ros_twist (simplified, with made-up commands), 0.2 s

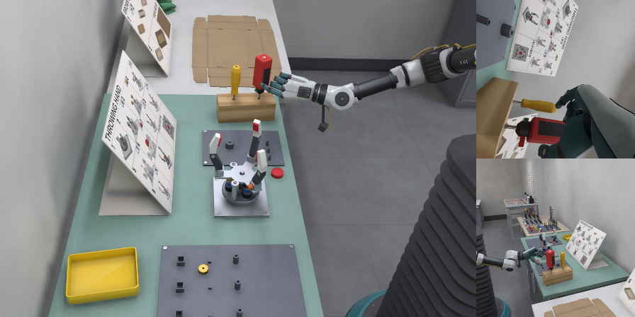R 449 -602 151, 46 -87 -19, 86 38 33, 46, tips 15 5 124, 15 88 125, 6 44 74, -10 40 66, -21 39 59. Base. Camera 916 667 1013, -21 -72 -66, -97 23 6

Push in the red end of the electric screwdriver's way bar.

twist: {linear: {x: 0.000, y: 0.000, z: 0.000}, angular: {x: 0.00, y: 0.00, z: 0.00}}
gripper: {position: 0.046}
thumb: {thumb_x: 0.000, thumb_y: 0.000, thumb_z: 0.000}
index: {index_x: 0.000, index_y: 0.000, index_z: 0.000}
middle: {middle_x: 0.000, middle_y: 0.000, middle_z: 0.000}
ring: {ring_x: 0.000, ring_y: 0.000, ring_z: 0.000}
little: {little_x: 0.000, little_y: 0.000, little_z: 0.000}
cmd_vel: {linear: {x: 0.000, y: 0.000}, angular: {z: 0.00}}
